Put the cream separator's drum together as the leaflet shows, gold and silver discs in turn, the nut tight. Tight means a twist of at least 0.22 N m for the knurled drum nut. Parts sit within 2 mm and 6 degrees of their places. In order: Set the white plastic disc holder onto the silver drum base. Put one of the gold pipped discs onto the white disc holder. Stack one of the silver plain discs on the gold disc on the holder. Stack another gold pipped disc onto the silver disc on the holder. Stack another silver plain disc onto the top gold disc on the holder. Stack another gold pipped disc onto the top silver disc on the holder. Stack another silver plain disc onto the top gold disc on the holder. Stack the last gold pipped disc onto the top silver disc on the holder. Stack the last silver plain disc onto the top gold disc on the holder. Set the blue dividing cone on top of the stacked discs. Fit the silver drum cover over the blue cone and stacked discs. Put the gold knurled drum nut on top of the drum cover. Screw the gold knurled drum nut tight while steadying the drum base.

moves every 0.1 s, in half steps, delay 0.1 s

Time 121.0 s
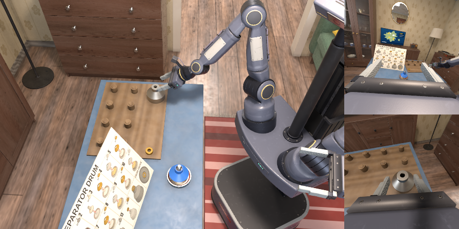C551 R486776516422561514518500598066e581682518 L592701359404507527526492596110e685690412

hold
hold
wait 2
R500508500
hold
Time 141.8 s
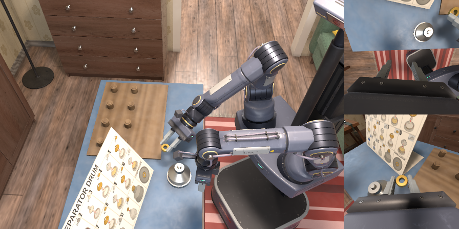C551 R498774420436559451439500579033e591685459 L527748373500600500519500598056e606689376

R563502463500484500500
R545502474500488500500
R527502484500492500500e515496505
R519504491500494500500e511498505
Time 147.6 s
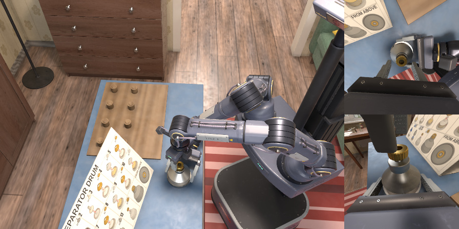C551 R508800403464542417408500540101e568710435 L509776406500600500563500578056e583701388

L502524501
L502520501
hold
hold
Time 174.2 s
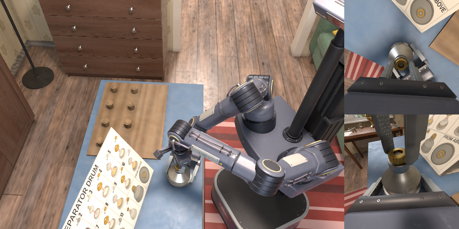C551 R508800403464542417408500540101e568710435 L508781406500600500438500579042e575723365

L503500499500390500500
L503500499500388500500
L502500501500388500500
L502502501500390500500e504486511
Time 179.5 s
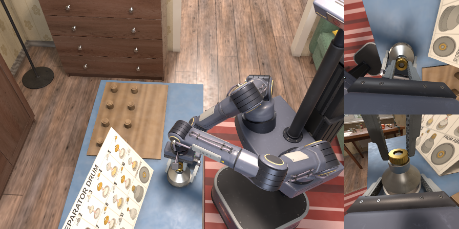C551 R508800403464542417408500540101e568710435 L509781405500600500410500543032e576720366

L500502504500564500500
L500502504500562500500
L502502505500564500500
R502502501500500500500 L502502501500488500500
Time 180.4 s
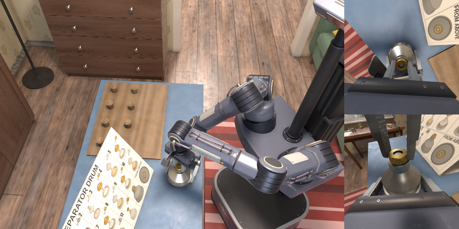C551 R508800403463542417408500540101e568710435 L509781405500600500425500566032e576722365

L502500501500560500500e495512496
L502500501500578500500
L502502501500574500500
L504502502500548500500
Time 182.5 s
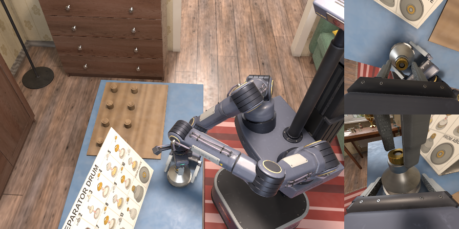C551 R508800404463542417409500541110e568710435 L508779405500600499484501599055e575724364

R520494538 L508450501e506484507
R527492556 L515432500
R532484569 L538422499
R535472577e500466535 L559422500
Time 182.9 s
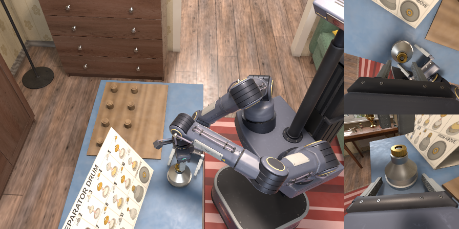C551 R513797414463542417409500541110e567707439 L512767405499600499484501599055e578719364

R537460578e507456543 L569432498
R535454573e515448550 L564446498
R530454564e520448553 L548462500501500498500
R524462553e522454547 L530478501
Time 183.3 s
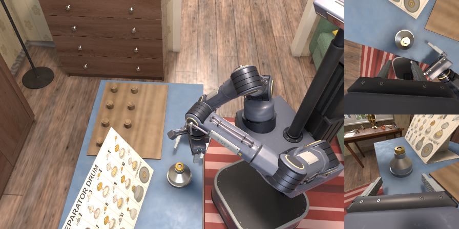C551 R520788429463542417409500541110e568698447 L524755405499600499484501599055e587711360

R518472539e520466538 L517490501
R512484523e518478528
R506494511
hold
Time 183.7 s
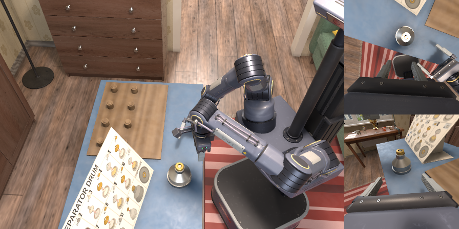C551 R522784435463542417409500541110e570694453 L526753405500600500484500599055e589710360

hold
hold
hold
hold
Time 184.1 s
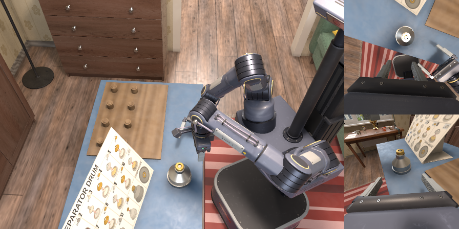C551 R522783435463542417409500541110e570693453 L526753405500600500484500599055e589710360

hold
hold
hold
hold
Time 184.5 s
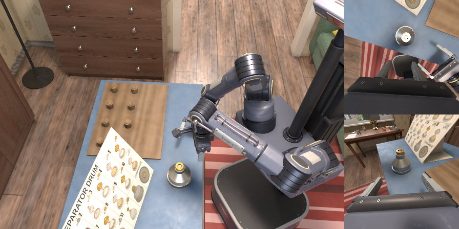C551 R522783435463542417409500541110e570694453 L526753405500600500484500599055e589710360

done
